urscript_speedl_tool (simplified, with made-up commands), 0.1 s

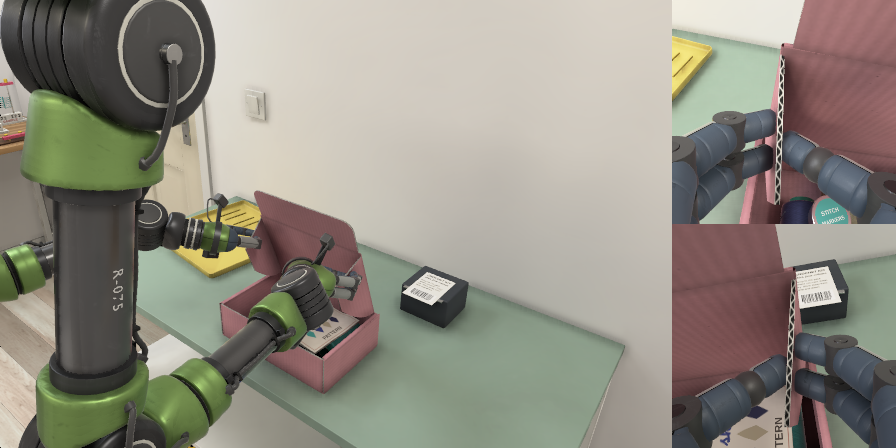R 27 543 852, 55 43 72, 77 7 -63, 0, tips 0 -3 141, 12 13 146, -12 11 144. L -164 544 999, 56 43 71, 81 -8 -59, 0, tips 0 4 140, 12 -11 145, -12 -11 144. Base. Camera 1553, 1 45 89, 100 -2 0

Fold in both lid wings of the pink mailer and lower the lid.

right: speedl(in_tool([-0.098, 0.011, -0.042, -0.01, 0.75, -0.06]), a=5)
right: rq_move(255)
right: set_thumb([0.000, 0.000, 0.000])
right: set_index([0.000, 0.000, 0.000])
right: set_middle([0.000, 0.000, 0.000])
left: speedl(in_tool([-0.098, -0.010, -0.041, 0.02, 0.70, 0.06]), a=5)
left: rq_move(255)
left: set_thumb([0.000, 0.000, 0.000])
left: set_index([0.000, 0.000, 0.000])
left: set_middle([0.000, 0.000, 0.000])
set_base([0.000, 0.000, 0.00])
